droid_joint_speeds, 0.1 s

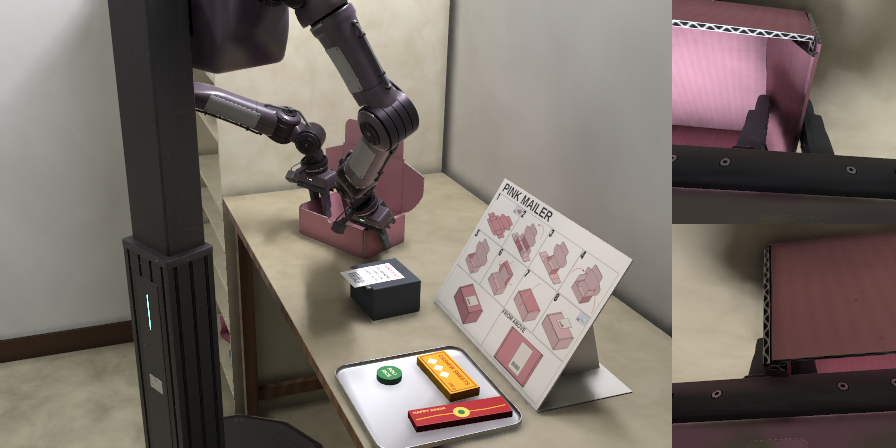R joints 19 27 -80 73 10 -44 74, 427 -110 24, 51 0 -86, 0 100 0, 9. L joints 8 16 -39 72 -21 -58 60, 427 103 43, 17 -1 -98, -1 100 -1, 25. Torso joints 945. Base. Camera -938 -1311 827, 65 65 -38, 71 -71 0

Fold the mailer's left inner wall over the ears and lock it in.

[0.00, 0.00, 0.00, 0.00, 0.00, 0.00, 0.00, 1.00, 0.03, 0.02, -0.05, -0.02, 0.07, -0.02, -0.01, 0.86, 0.000, 0.000, 0.000, 0.00]
